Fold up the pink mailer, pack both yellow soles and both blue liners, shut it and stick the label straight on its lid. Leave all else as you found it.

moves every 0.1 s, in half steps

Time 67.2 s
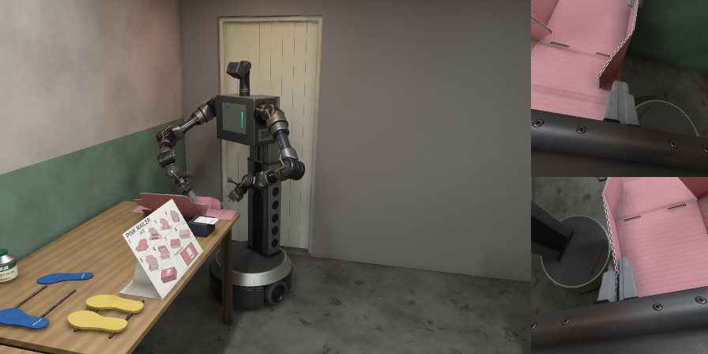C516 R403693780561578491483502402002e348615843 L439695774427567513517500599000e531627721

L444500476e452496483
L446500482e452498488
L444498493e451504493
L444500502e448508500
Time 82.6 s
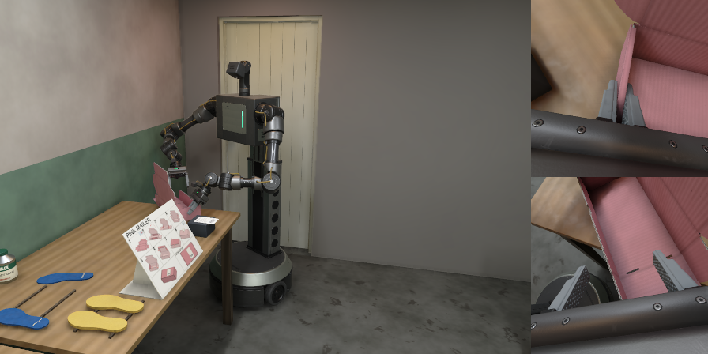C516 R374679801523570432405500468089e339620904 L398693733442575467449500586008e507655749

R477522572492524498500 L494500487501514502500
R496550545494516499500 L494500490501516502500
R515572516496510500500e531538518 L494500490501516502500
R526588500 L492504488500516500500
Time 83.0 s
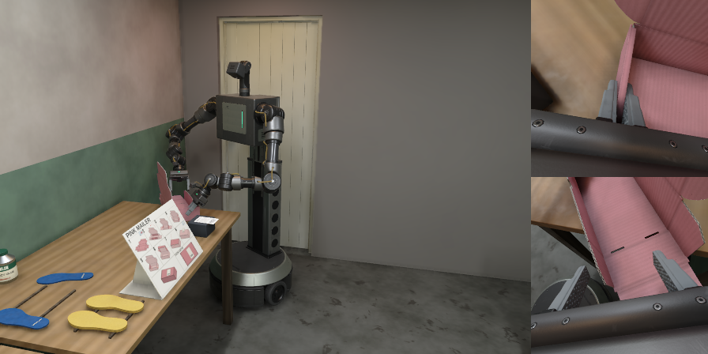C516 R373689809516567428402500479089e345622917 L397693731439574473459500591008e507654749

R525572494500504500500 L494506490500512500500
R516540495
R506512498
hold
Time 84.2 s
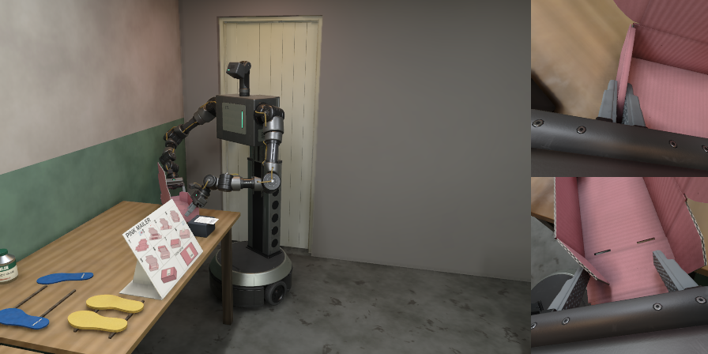C516 R368696800527568431407501464089e344626907 L396693729438575475462500592008e506654748

R514498444
R523500443
R526498443
R521498451
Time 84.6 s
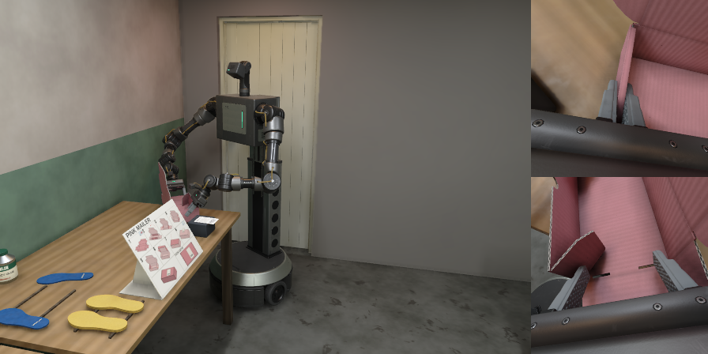C516 R372696791528568432407500463089e344629897 L396693729438575475462500593008e506654747

R500498493
R477500546e491480541
R460502587
R459500600 L498500501500498500500
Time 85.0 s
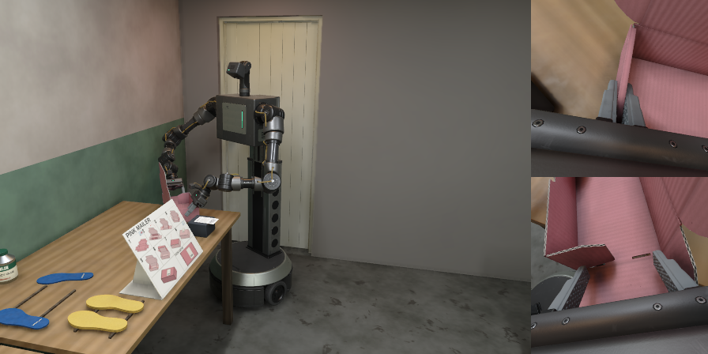C516 R368696798527567431407500463089e343626902 L396693730438575476463499593008e506654747

R456500599 L500500500
R454498588
R441500549
R436500500
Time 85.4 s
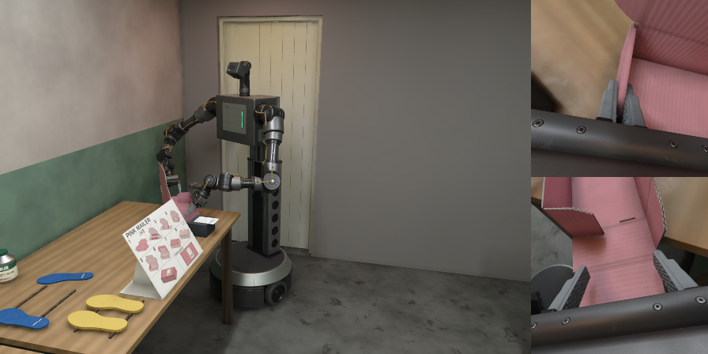C516 R358695812527567431407500463089e342620915 L396693730438575475462499593008e506654748

R464500454
R508502434
R547500447
R563500472500500500500
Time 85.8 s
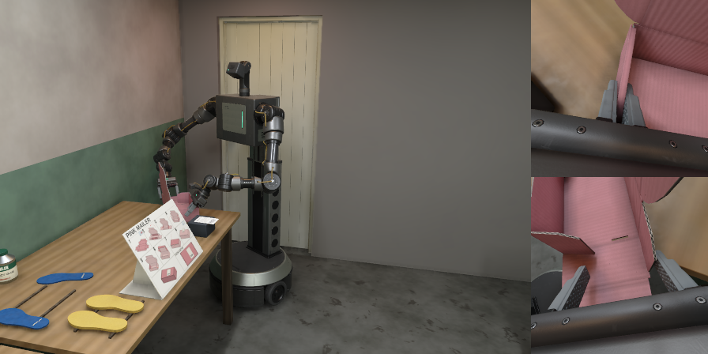C516 R360696802527567431407500463089e342623907 L396693730438575476463499593008e506654748

R565500483
R558500475e507516477
R547498458e504516462
R534498445500498500515
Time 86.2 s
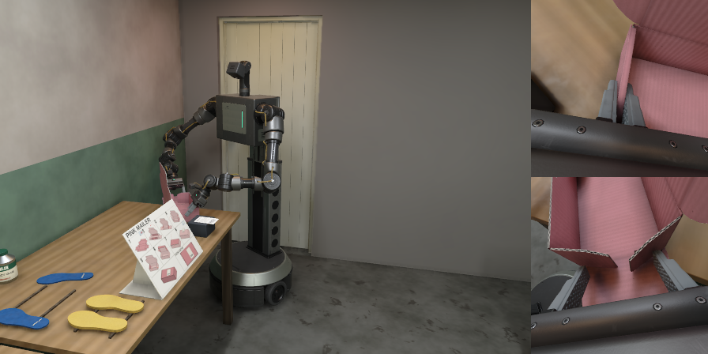C516 R370696796527567431407500464089e343626903 L396693730438575475462499593008e506654747

R526500441
R520502442
R518508446
R514510451
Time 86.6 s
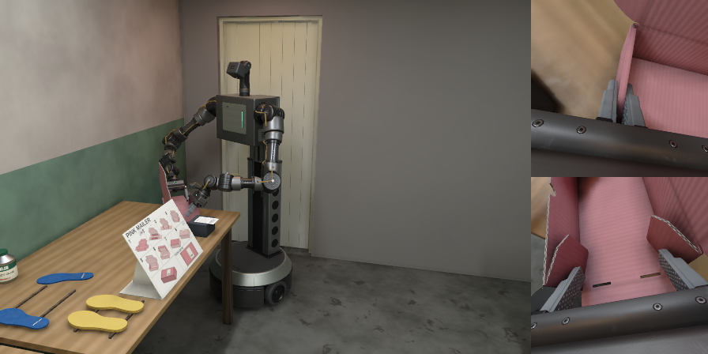C516 R374697786528567431407500463104e345630894 L396693729438575475462500593008e506654747

R507508467
hold
hold
R499500506500500500460
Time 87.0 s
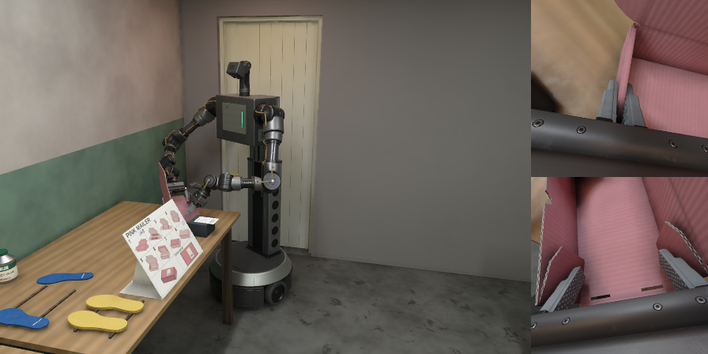C516 R374697783528567431407500463104e345631890 L396693730438575475462499593008e506654748

R490494530500500500490
R479488556500500500490
R468476577503500501490 L502500499503500501500
R466468581507500503460 L502500499507500503500
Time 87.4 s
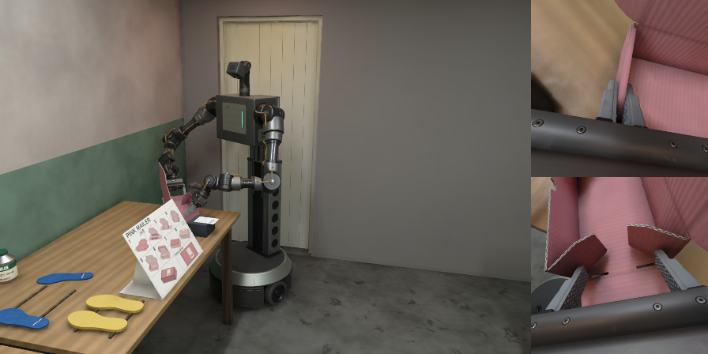C516 R370694794528568432407500463086e344628898 L396693730438575476463499593008e506654748

R463464583509500504460 L501500497509500504500
R457466585512500504461 L502500496510500505500
R448466590512500504500 L502500496510500505500
R443464593513500506500e479428563 L501500497509500504500
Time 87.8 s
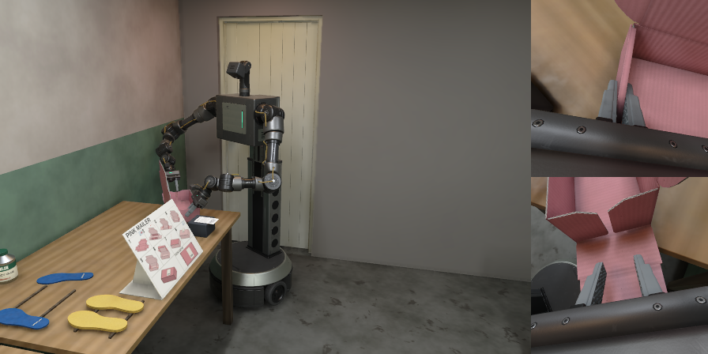C516 R361687811525574437407500463040e339617911 L396693729436574481463491592008e507654748

R443464593515500505500 L501500497509500504500
R444466590515500505500 L501500497509500504500
R451496576
R462530560506500501500
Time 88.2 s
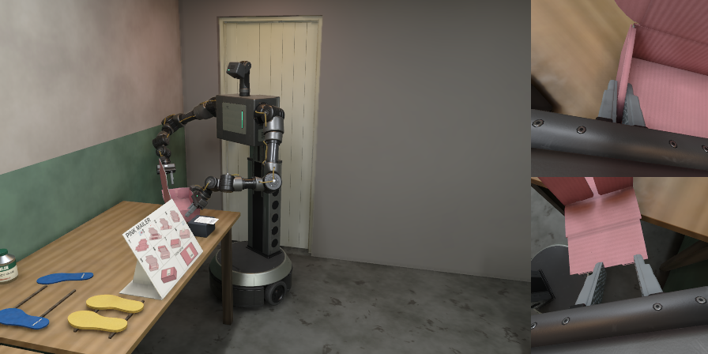C516 R352683825523579443407500463040e337605923 L397693729435574484463487592008e507654747

R480564539
R490572521
R498554508
R499524503
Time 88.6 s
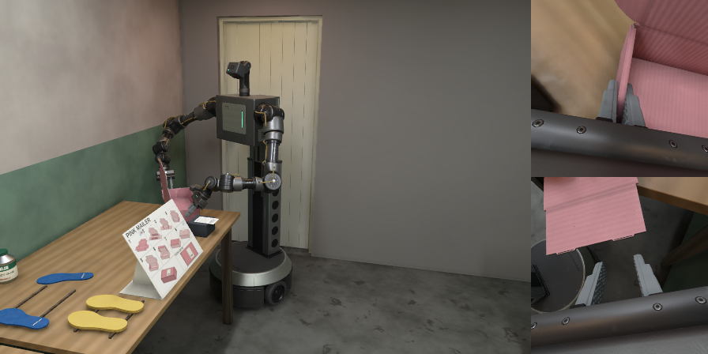C516 R349695831523580444407501463040e340609924 L396693729435574484463487592008e507654747

hold
hold
hold
R506502484498504501500
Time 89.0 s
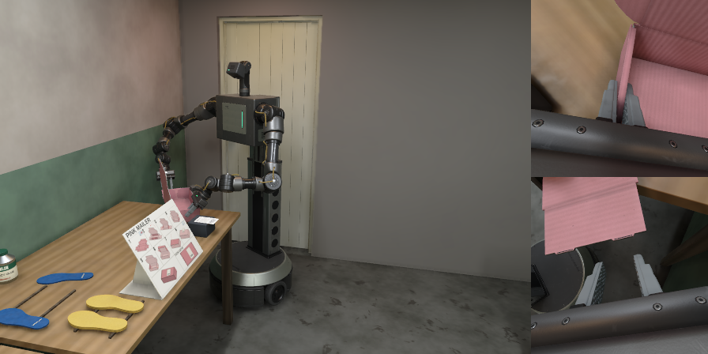C516 R349695831523580444407501463040e340609924 L396693729435574484463487592008e507654747

R513506468498508501500
R519508459498512501500
R516502459498514501500 L499500498
R505486456494518502500 L494500494497498499500
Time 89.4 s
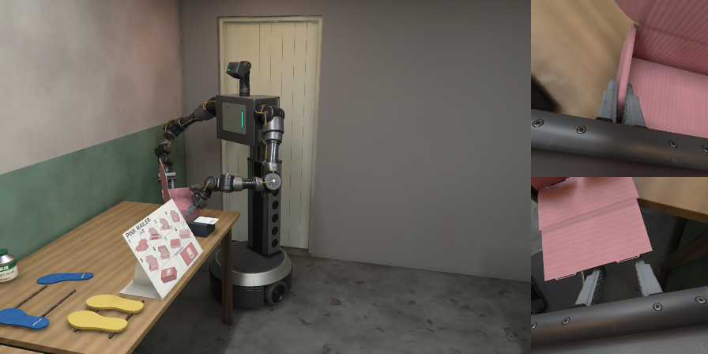C516 R352696823518579441404500471040e340613921 L396693728435574484463487592008e507654747

R491470456491524501500 L487502491493498500500
R484462456487528499500 L482502490489496498500
R484462453487528499500 L482502490489496498500
R486468452486532497500 L483502487489496498500
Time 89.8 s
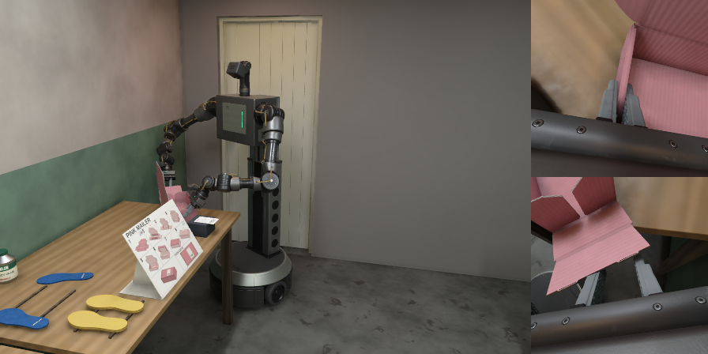C516 R350690816508575434401499486040e341614920 L394693726437574478461494592008e504653747

R489468445486538497500 L484502486491496496500
R493466440492542498500e502522473 L485502484494496499500
R498458433496544500500 L485502484497496499500
R504458424498544501500 L484502486501496502500
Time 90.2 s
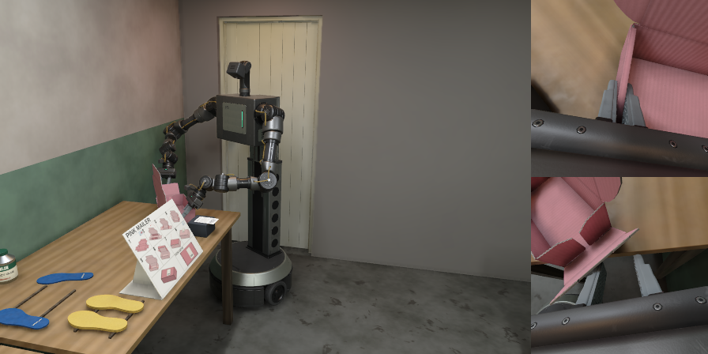C516 R348682804489571430401500515040e341618916 L391693723439574472458500591009e501653746

R505466419498546501500 L483502487501496502500
R506470420500546500500 L484502482
R507478422500546500500 L485502484498496501500
R506484420500546500500 L485502484498496501500
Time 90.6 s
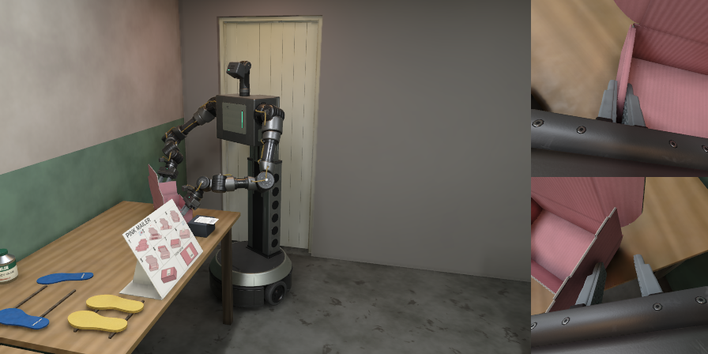C516 R349678791472571435408500540040e343626899 L389693720440574471456499590008e498652746

R502492425500546500500 L485502484500496500500
R496500431498546501500 L485502481500496500500
R493508436498546501500 L485502481
R489516445500544500500 L485502484500498500500
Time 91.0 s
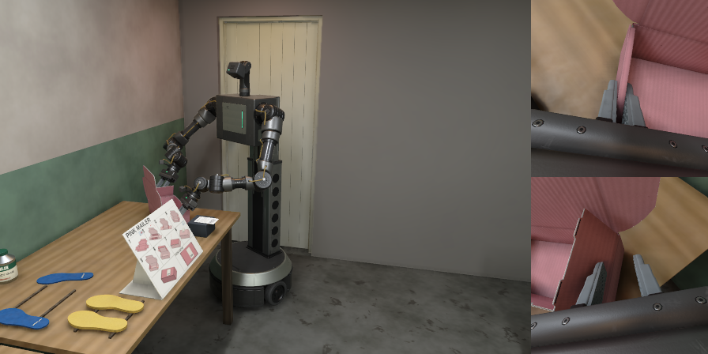C516 R349677778454571446424500565039e349635880 L386693716441574468452500588008e494651745

R487524449500544500500 L483502487501500502500
R485532455500544500500 L484502489501500502500
R484534460498542501500 L485502491
R487524475500528500500 L488502493
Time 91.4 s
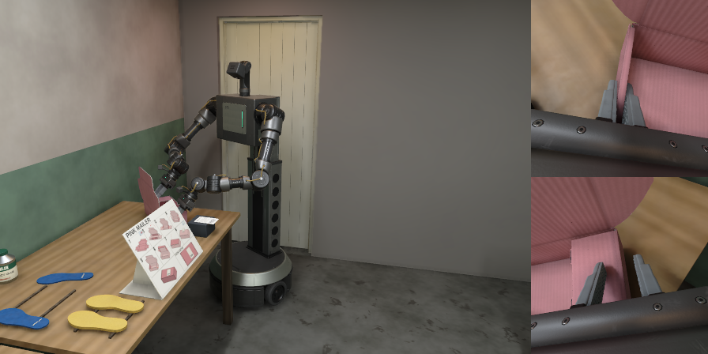C516 R347682770440571462446500584040e355637864 L384693713442574466449500586009e491650745

L494502499501504502500
hold
hold
hold
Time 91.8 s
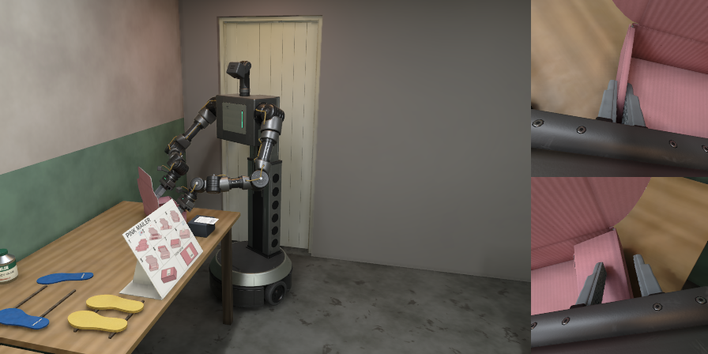C516 R346683769438571465451500587040e356637861 L383693712442574466449500586008e490650745

L499502503
hold
R495510496503500501504
R491522489508498502500
R487532483514496503500
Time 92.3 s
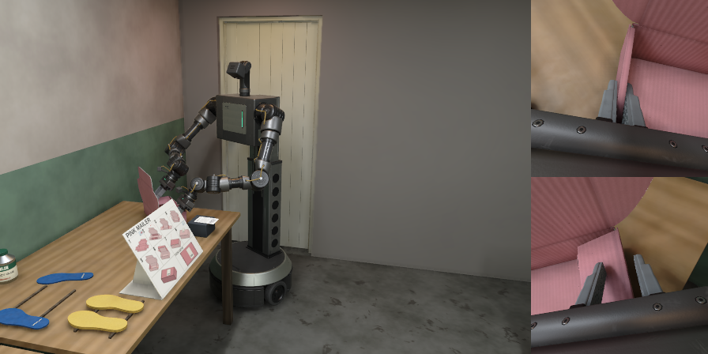C516 R345685768438571466451499587044e357637859 L383693713442574466450500586008e490650745

R484538482517494504500
R486540490520496502500
R487538499522498500500
R490536506523500502500
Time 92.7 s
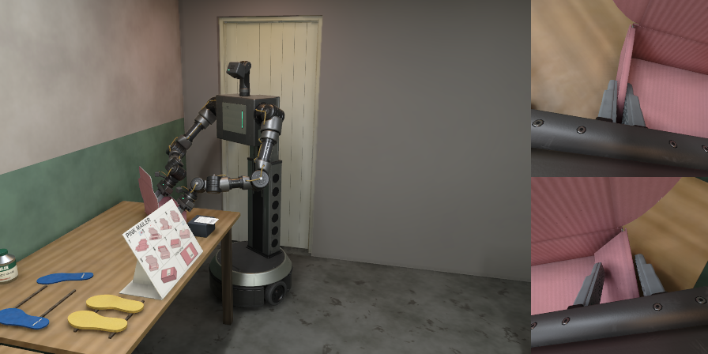C516 R343690765438573472449490586044e360637854 L383693713441574467450500587008e491650744

R492534510522500505500
R493528512511500502460
R494512509493498497460e488496515
R494502506477498491460e471494537
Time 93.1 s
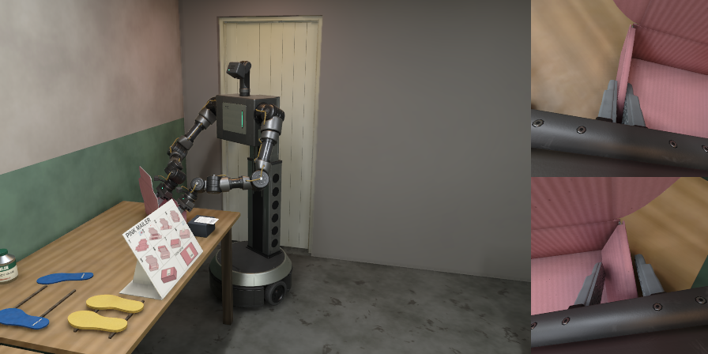C516 R342696766437575478449482584035e362638852 L383693713441574467451499587008e491650744

R495494503467500490464
R496496505474500493500
R500498500485500498500
R501498497
